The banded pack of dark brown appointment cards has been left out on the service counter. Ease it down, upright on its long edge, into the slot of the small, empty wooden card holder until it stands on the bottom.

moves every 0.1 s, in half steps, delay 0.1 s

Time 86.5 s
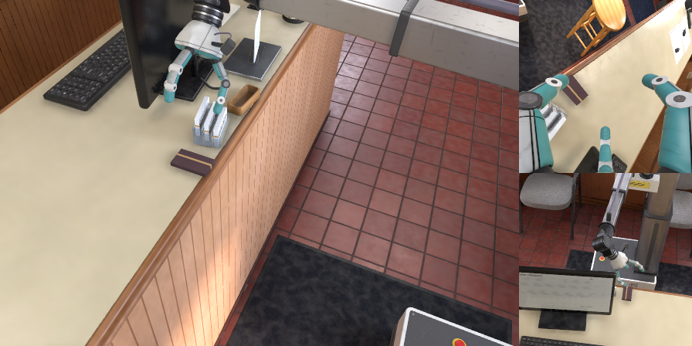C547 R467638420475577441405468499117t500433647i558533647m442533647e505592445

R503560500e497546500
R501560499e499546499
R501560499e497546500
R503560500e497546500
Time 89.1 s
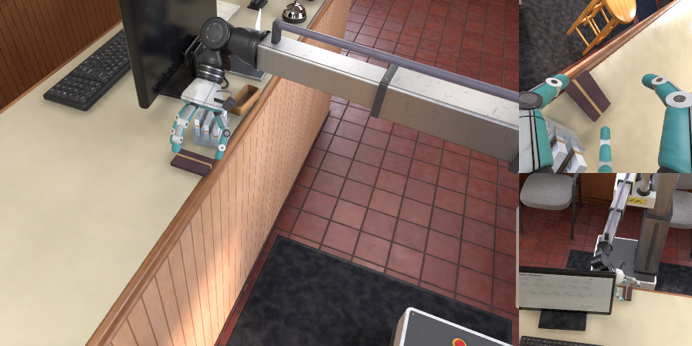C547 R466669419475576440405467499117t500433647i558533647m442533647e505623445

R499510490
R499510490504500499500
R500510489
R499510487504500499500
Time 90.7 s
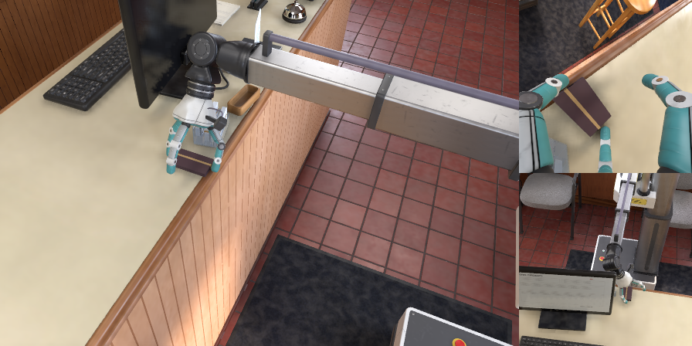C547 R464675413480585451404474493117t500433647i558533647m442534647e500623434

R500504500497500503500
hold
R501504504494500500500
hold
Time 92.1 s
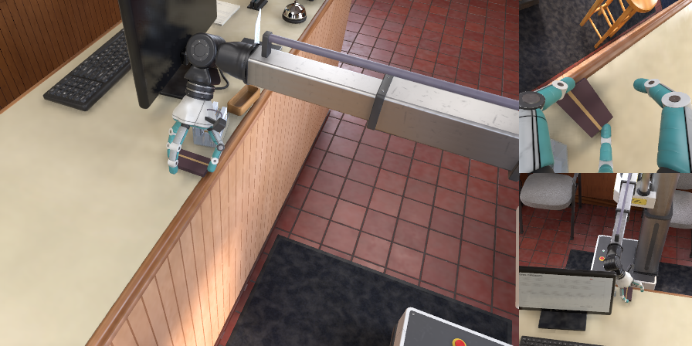C547 R464675413480586452404474493099t500441647i547527647m450530647e500623433

R503508500t500506500
Rt500513500i489494499m513490499
Rt500514500i491495499m513488499
Rm512487499
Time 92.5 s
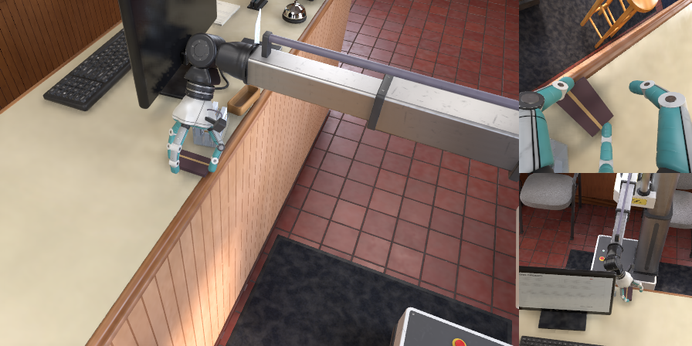C547 R465675413481586453404475493089t500442647i538522646m454530646e500623433

Rm511485499
R499504499499504501500t500511500i499500500m509486499
R497502497497510503500t500509500i503501500m507486500
R494502494496518501500t500507500i505502501m505488500
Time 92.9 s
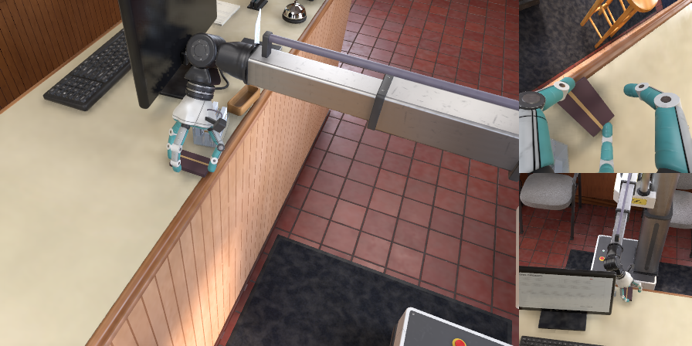C547 R464675413480586452404474494085t500442647i533519646m454531646e500623433

R490500490497528503500i505503501m505490500
R486502486497534503500t500508500i502501500m508488499
R486502486499538501500t500512500i496498499m512486499
R486504488499538501500t500513500i495497499m512485499
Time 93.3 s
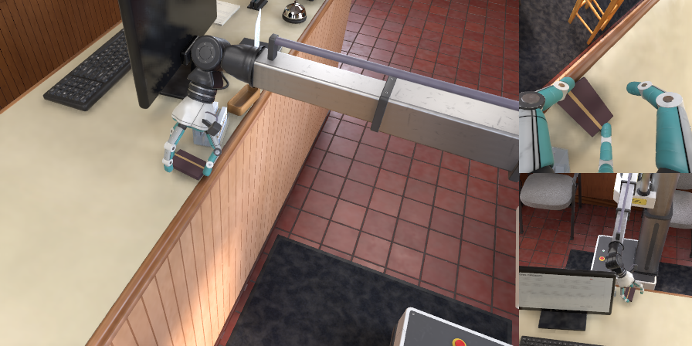C547 R462674411471584455404473512090t500442647i538522647m452530647e503623430

R486504488499538501500
R486506486499536501500
R486506486501536501500t501511500m511485499
R488506487501538501500t501510500i501501500m510486499
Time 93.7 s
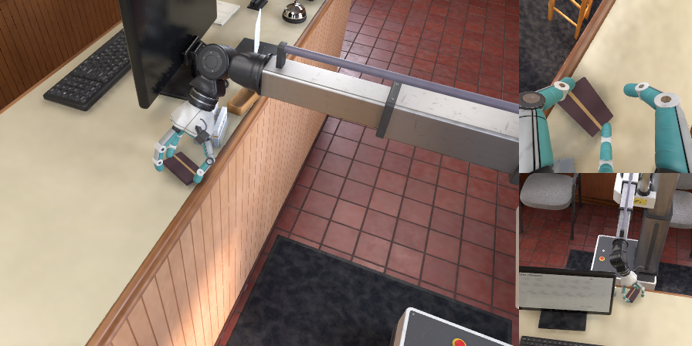C547 R458674409458584464412473539086t500442647i533519646m452529647e507623420

R486506488501538499500i502502500m509487499
R486508488501538499500t501509500i503502500m508488499
R485508487501538499500t501509500
R489510488501532499500t501510500i501500500m510486499
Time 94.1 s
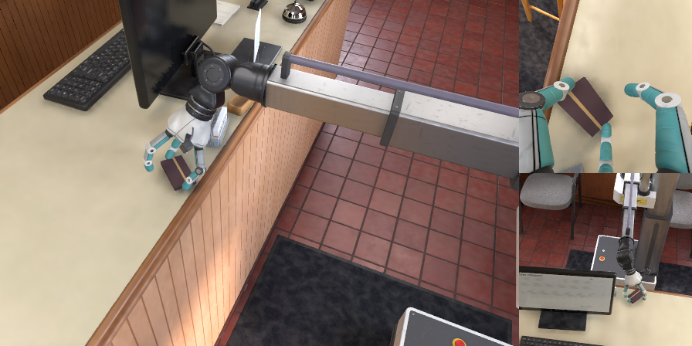C547 R454674407451584478426473561088t500442647i535521646m452529647e508623411

R492510491503524497500t501512500i498498500m512485499
R496510496501514496500t500506500i499499500m506493500
Rt500499500i500501500m500501500
R503506500500502500500i501501500
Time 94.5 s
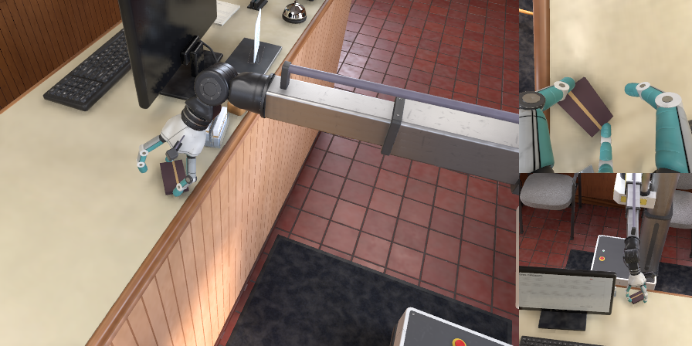C547 R452675405450585486435474571087t500442647i535520646m452529647e507623407

Rt500499500i502502500m499500500
Rt500499500i502501500
R501506499t500499500i502501500m498500500
Rt500495500i505503500m495502500
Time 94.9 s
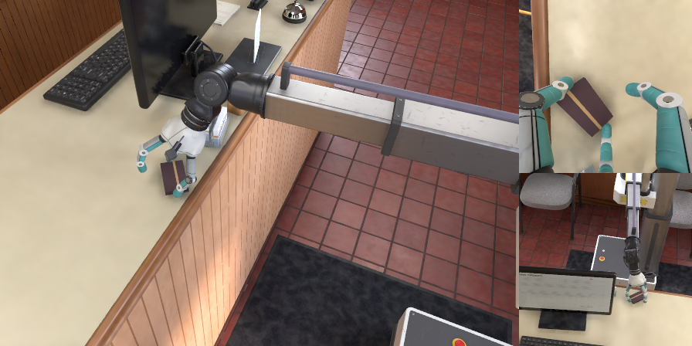C547 R452675405450586486436474572091t500440647i536521646m450531647e508623407

Rt500494500i510506501m493503500
Rt500497500i512507501m495501500
Rt500501500i512507501m499500500
Ri508504500m501499500
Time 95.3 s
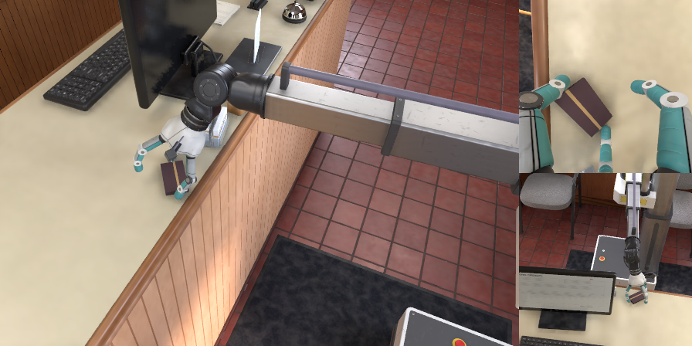C547 R452675405450586486436474572106t500435647i547527647m444533647e507623407

Rt500502500m501498500
R504502501499500504500t500499500i504502500m499500500
R508494500497500511500t500495500i506503500m496502500
R516484502495500518500
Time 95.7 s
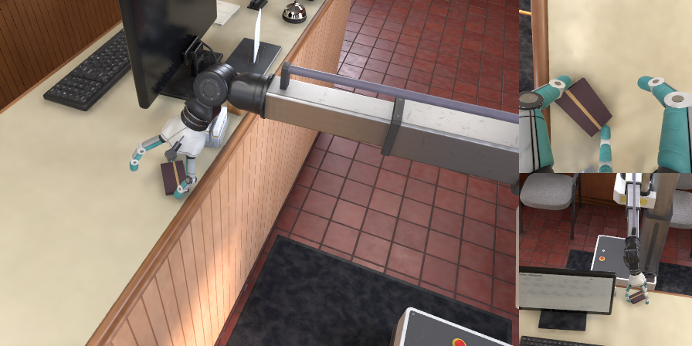C547 R452674405449585486436474572110t500436647i553531647m445532647e509623407

R521472502492500527500t500498500m498501500
R524462505491498531500
R525456503491498534500
R523454503491500537500
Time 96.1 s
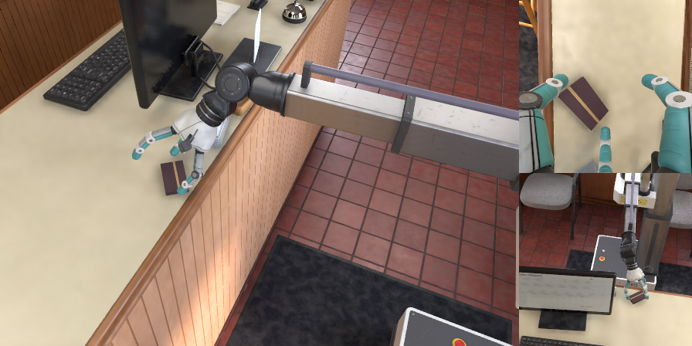C547 R455668406436575482440467573118t500433647i557533647m442534647e519623409

R525452503491500537500
R525448503489500535500
R525444503491498534500
R524442505491498534500
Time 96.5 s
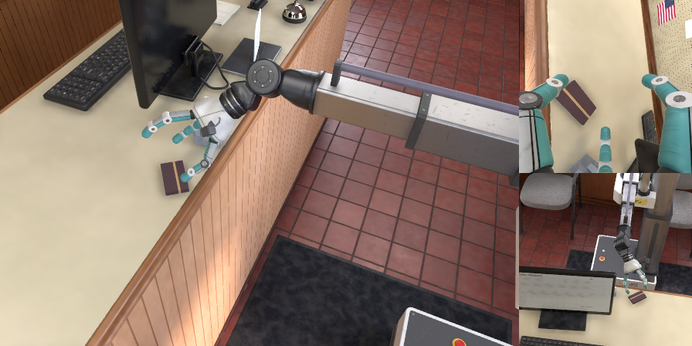C547 R460655407419553476450458576118t500433647i558533647m442534647e535623412

R524440502492500535500
R523444503492500532500
R518456502494500525500
R511474503495500515500
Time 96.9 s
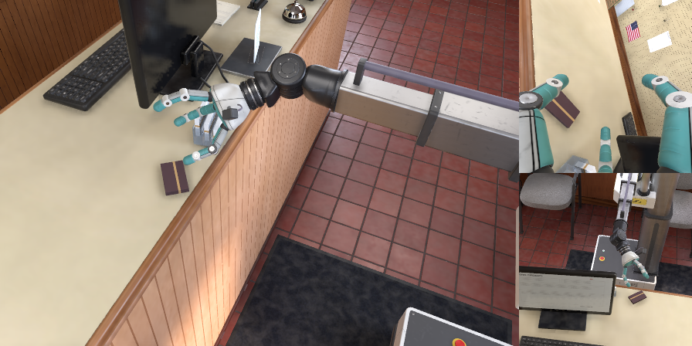C547 R464642407409532473460452578118t500433647i558533647m442534647e544623414

R506490500
hold
hold
hold
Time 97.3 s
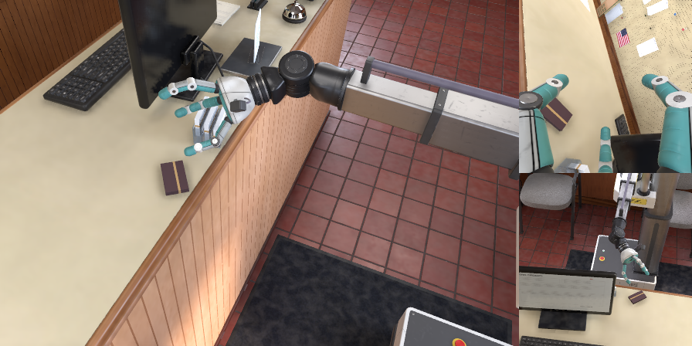C547 R465639408408528473462452579118t500433647i558533647m442534647e545623414

hold
R501508499
R501516499e499510501
R501528499e499524501
R503546500e499536501
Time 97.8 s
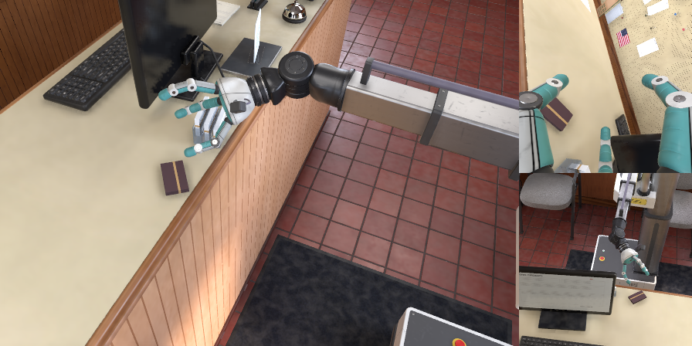C547 R465641407408528473462452579118t500433647i558533647m442534647e545625414

R503558500e499544501
R503566500e497548500
R501562499e497548500
R501558499e499546501
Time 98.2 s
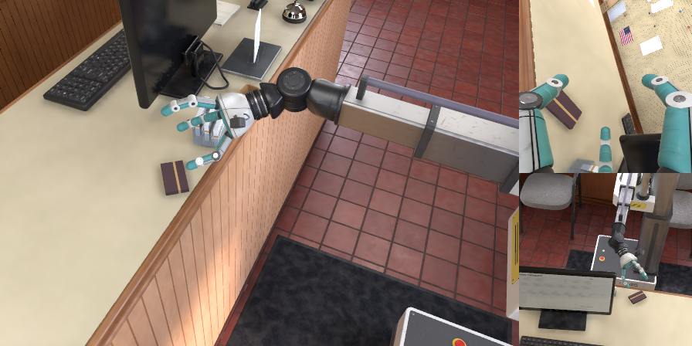C547 R465650408408529473462452579118t500433647i558533647m442534647e545632414

R501558499e499546501
R503560500e499546501
R503558500e499546501
R503550500e501546501
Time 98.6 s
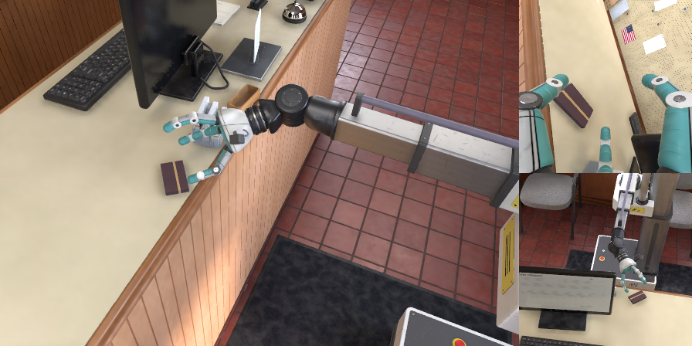C547 R465660407408529473462452579118t500433647i558533647m442534647e545642414

R503534500e501536501
Re500516503
R501506499
hold
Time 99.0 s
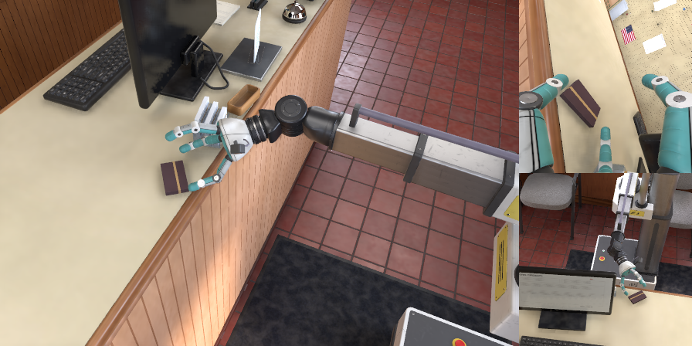C547 R465665408408528473462452579118t500433647i558533647m442534647e545649414

hold
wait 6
R500510500
R496514501500500497500
R493514501
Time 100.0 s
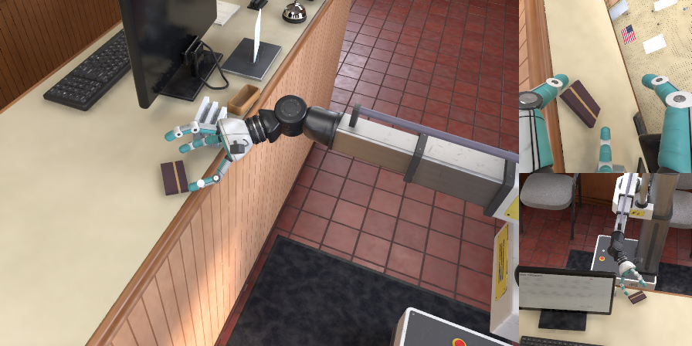C547 R464666408408528473462452579118t500433647i558533647m442534647e544649414

R493514501501500496500
R494514500501500496500
R493514501501500496500
R493514501501500496500
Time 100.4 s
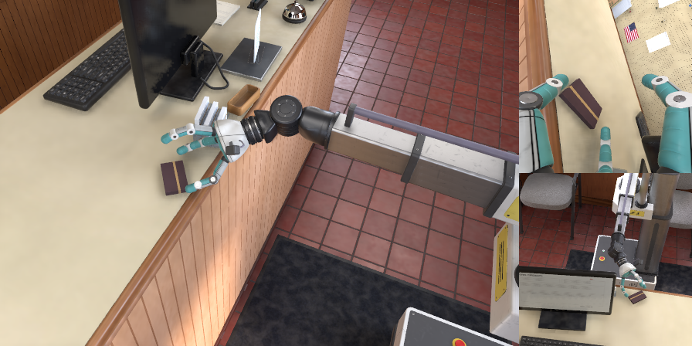C547 R462668408409531473461452579118t500433647i558533647m442534647e542649414

R493514501501500496500
R494514500501500496500
R496516501501500496500
R499516501501500496500
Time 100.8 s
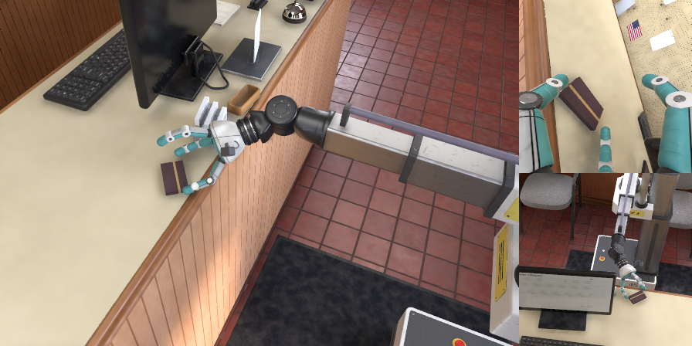C547 R461669408410533474460453578118t500433647i558533647m442534647e540649415

R500516500500500494500
R501516499500500494500
R501516499501500496500
R501514499501500496500
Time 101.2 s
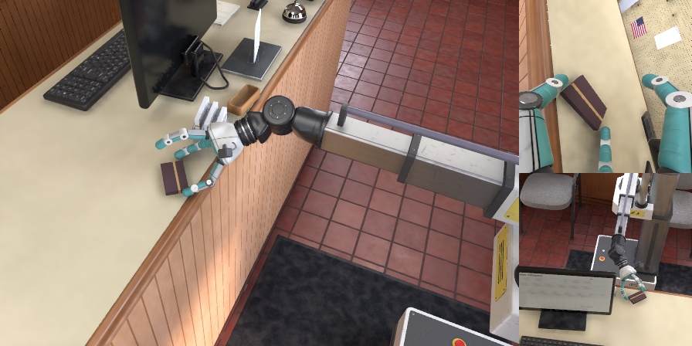C547 R461671408411537474458454578118t500433647i558533647m442534647e539649414

R500514500501500496500
R500512500501500496500
R500512500
R503506500500500503500
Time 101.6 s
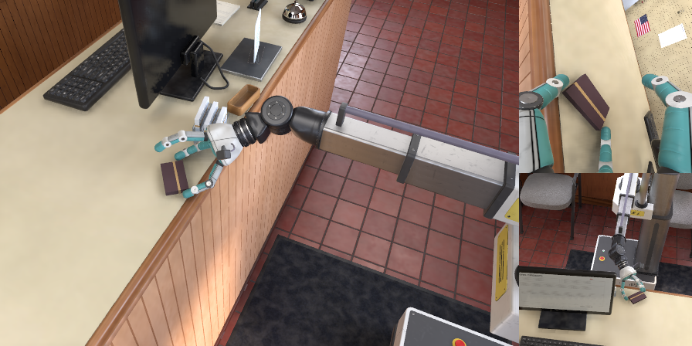C547 R460672408412540474456455578117t500434647i558533647m442534647e538649414

hold
Rt500498500
Rm499499500
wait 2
R500508500501500499500t500503500i498499500m502498500
Rt500507500i495497500m505497500
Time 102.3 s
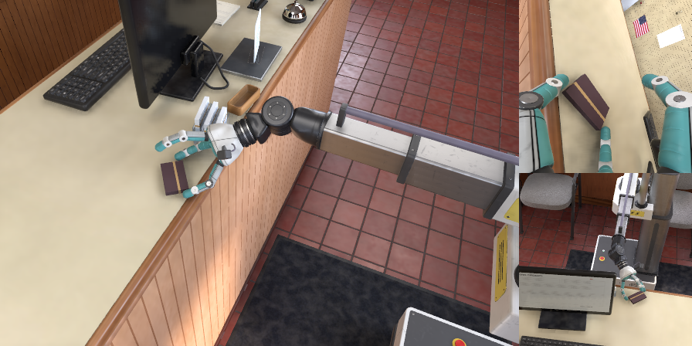C547 R461672408411538474457454578117t500433647i558533647m442533647e538650414

Rt500510500i492496500m508495500
R501508499t500510500i491495500m510494500
R503508500500500497500i491495500m509495500
R503508500t500493500i496498500m499500500
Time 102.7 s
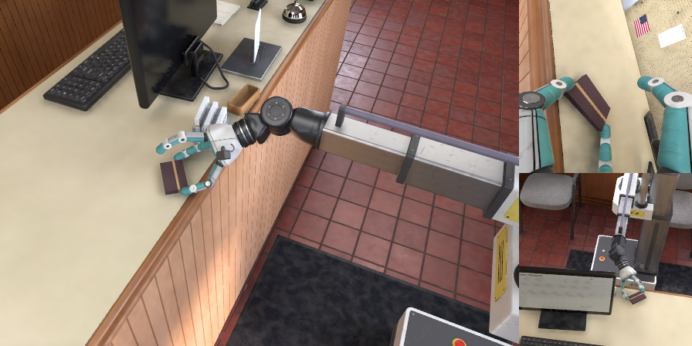C547 R460673408412539474457454578101t500442647i550529647m449530647e538650414

Rt500495500i499500500m501498500
R501508499t500501500i497498500m505496500
Rt500509500i490494499m513492500
Rt500511500i487493499m515491500
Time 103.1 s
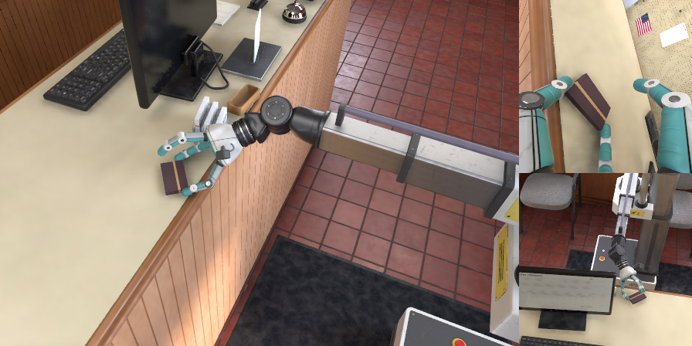C547 R460673408412540474456455578097t500440647i545526647m451529646e538649414

Rm512491500
Rt500513500i492495499m512488499
Rt500514499m510487498
Rt500512500i498498500m509486499
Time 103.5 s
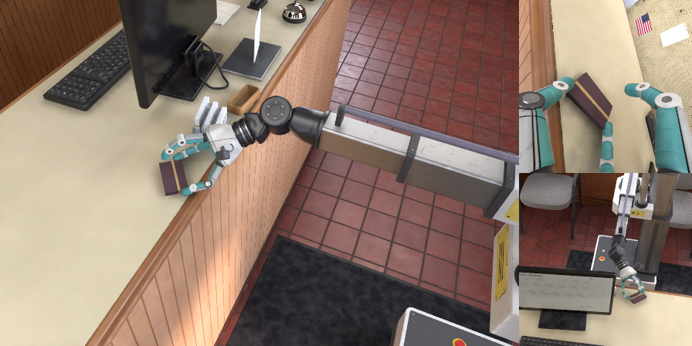C547 R460673408412540474456455578085t500441647i534520646m456530647e538649414

R503504500t500508499i503502500m505488499
R503496500t500506500i506504501m504489500e500490500
R503482500t500505500i507504501m503491500e500478500
R501470499e500464500
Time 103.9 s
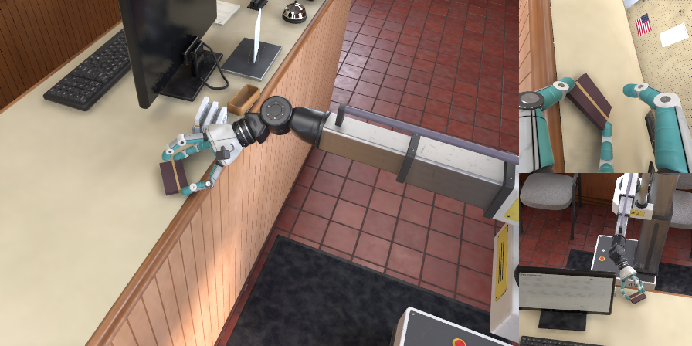C547 R460672408412540474456455578087t500441646i535520646m453530647e538647414

R501460499t500508500i500500499m508490499e500458500
R503450500t500512500i494497499m513487499e503454500
R503444500i493496499m513486499e504452501
R503450500e503454500
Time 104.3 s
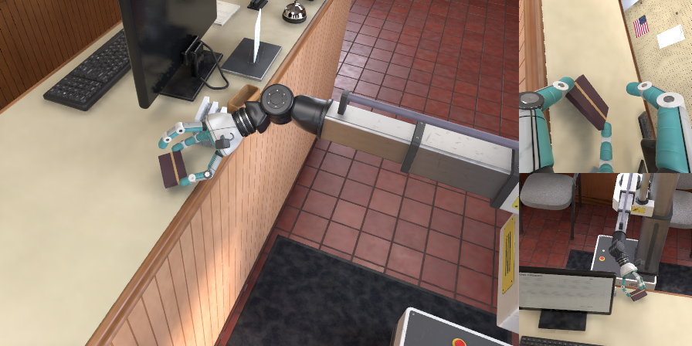C547 R460662408412539474457455578087t500441646i535520646m453529647e538638414

R501452499i498499500m511486499e500454500
R501454499t500510500i501501500m509487499e500454500
R503452500t500509500i503502500m508488499e500454500
R503452500t500507501i505503501m506490500e500454500
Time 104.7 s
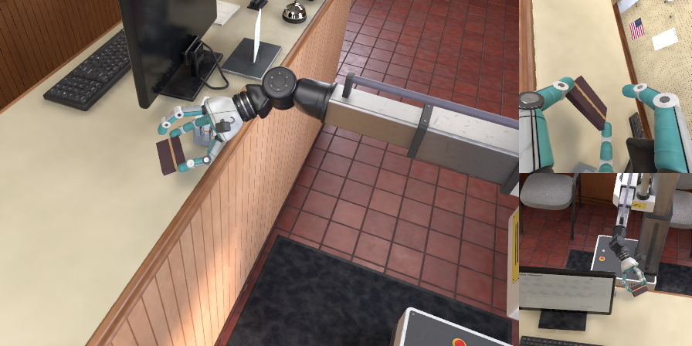C547 R460652408411538474457454578085t500441646i532519645m453529647e538628414

R503454500i505503501m505491500e500454500
R501454499e500454500
R501454499t500510500i499499500m508489499e500454500
R503454500t500512500i495497499m512487499e500454500
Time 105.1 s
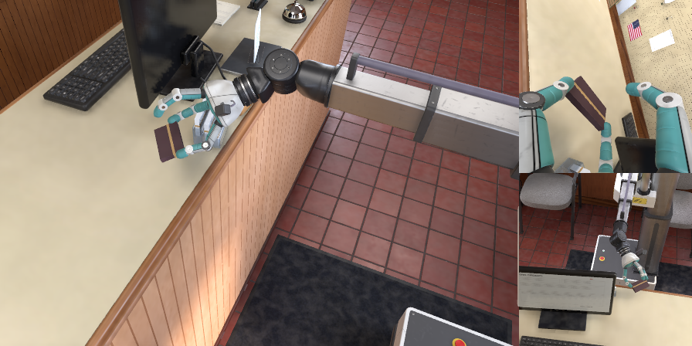C547 R460642408411538474457454578089t500441647i537522646m452529647e538618414

R503454500m513487499e500454500
R503452500i496497499m513486498e500454500
R503454500i499499500m512486499e500454500
R503462500t500510500i501501500m509487499e497454500
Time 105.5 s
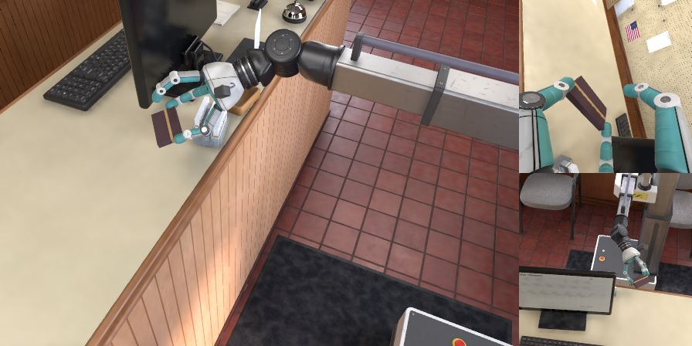C547 R460633408411538474457454578085t500442647i532519645m453529647e538610414

R503476500t500508500i504502501m506489500e497462500
R501490499t500506500i506503501m505491500e497480500
Ri505503501m505492500
Rt500508500i501501500m508490499
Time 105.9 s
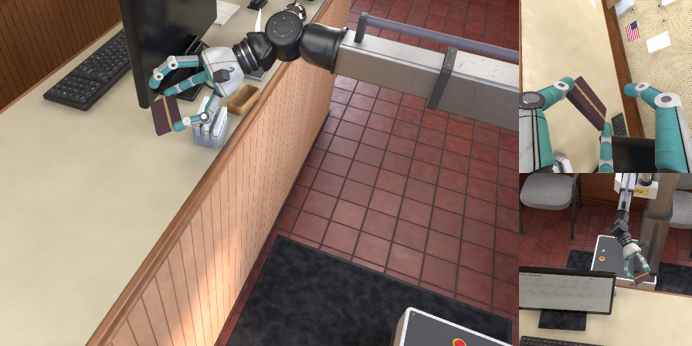C547 R460626408412540474456455578088t500441647i536520646m452529647e538603414

Rt500512500i495498499m512487499
Ri494497499m513487499
Ri495497499
R503500500
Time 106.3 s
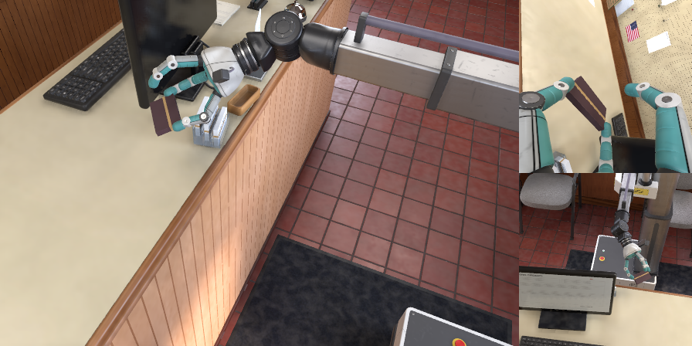C547 R460627408412540474456455578086t500442647i533520646m453529647e538603414

R503486500t500510500i501500500m509487499e500482500
R503472500t500508500i504502501m507489499e500466500
R503466500t500506500i506503501m505491499e500462500
R503474500t500505500i506504501m505492500e500470500
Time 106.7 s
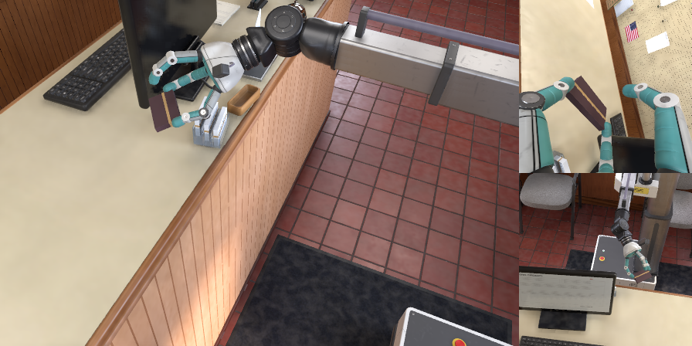C547 R460622408412540474456455578086t500441647i534519646m453529647e538597414

Rt500506500i504502500
R501504499t500510500i498499499m510489499
Rt500512500i494496499m513487499
Ri494496499m514487499
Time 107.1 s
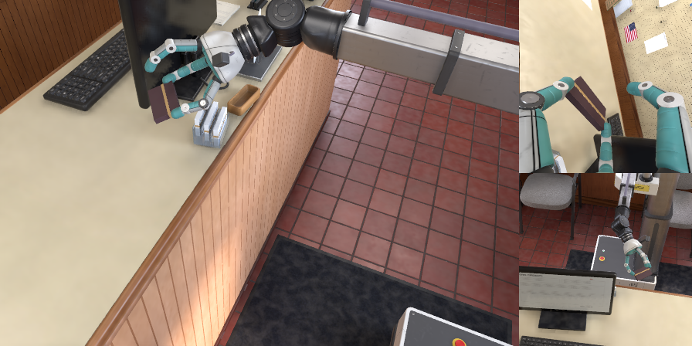C547 R460619408412540474456455578088t500441646i536521646m452529646e538595414

hold
R507506502503498503500t500511500i499500500m511487499
R521506510513494504500t500509500i503502500m507488499
R538506522525490506500t500507500i505503501m505490500
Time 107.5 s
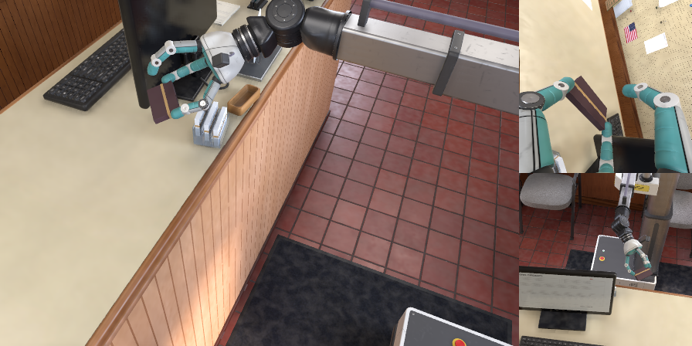C547 R460619408412540474456454577084t500442647i532518645m454530647e538595414

R557510534538484508500t500506500i506504501m504492500
R569518540548478507500t500505500i505503501
R567536544554474498500t500509500i499499500m509489499
R557550542555474488500t500512500i494496499m513487499
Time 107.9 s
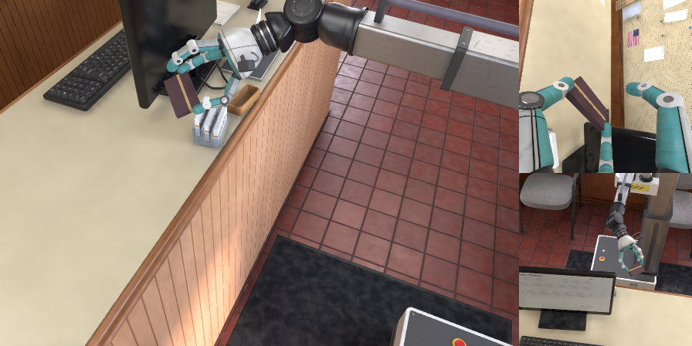C547 R472621416413543474451432554090t500441646i538522646m452529647e549596421

R549556542555474486500i493496499m513486499
R547556541554472484500
R546556542551470484500t500511500i499500500m510487499
R544554543548468484500t500509500i503502500m507489499
